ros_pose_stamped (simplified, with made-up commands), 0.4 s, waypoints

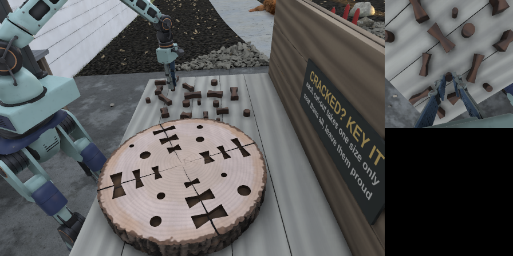R 337 495 55, 1 0 -100, -1 -100 0, 20. Base. Camera 903 -437 574, -37 72 -59, 91 40 -8
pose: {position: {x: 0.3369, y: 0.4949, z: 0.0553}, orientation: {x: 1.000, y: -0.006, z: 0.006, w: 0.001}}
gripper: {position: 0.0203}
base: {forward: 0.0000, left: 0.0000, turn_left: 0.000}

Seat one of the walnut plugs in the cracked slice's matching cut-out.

pose: {position: {x: 0.4258, y: 0.3924, z: 0.1005}, orientation: {x: 1.000, y: -0.006, z: 0.002, w: 0.001}}
gripper: {position: 0.0004}
